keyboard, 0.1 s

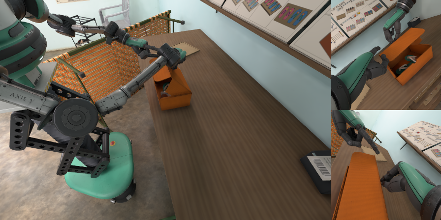R 25 397 627, 9 94 33, 21 -34 92, 0, tips 16 44 123, 24 50 126, 6 47 125, -10 41 62, -21 40 57. L -115 411 720, 35 93 -14, -93 37 10, 0, tips 38 -83 86, 27 -143 97, 5 -41 64, -10 -38 58, -21 -37 55. Base. Camera 1369, -3 75 66, 100 4 0

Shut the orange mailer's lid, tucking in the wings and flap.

R> thumb 0 2 0 L> a9 f1 s12 i2 e3 j2
